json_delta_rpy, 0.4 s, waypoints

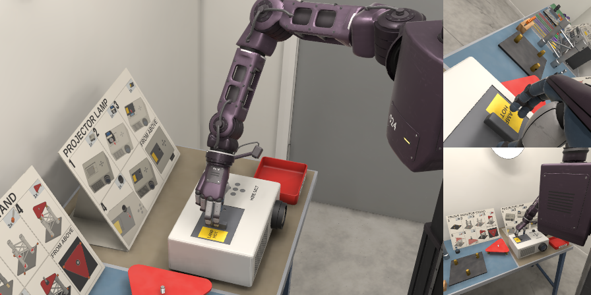R 407 -228 940, 3 0 -100, 45 89 1, 38, tips 12 14 105, 20 64 105, 5 65 105, -9 34 55, -18 33 49. Base. Camera 641 911 1926, -17 -81 -57, -98 19 2

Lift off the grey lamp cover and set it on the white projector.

{"arm": {"position": {"x": -0.8, "y": 2.9, "z": -19.3}, "rotation": {"roll": 0.0, "pitch": 1.5, "yaw": -0.5}, "thumb": {"thumb_x": -0.1, "thumb_y": -0.2, "thumb_z": 0.0}, "index": {"index_x": 0.0, "index_y": 0.8, "index_z": -0.1}, "middle": {"middle_x": 0.0, "middle_y": 0.8, "middle_z": 0.0}, "ring": {"ring_x": 0.0, "ring_y": -0.1, "ring_z": 0.0}, "little": {"little_x": 0.1, "little_y": 0.0, "little_z": -0.5}}}
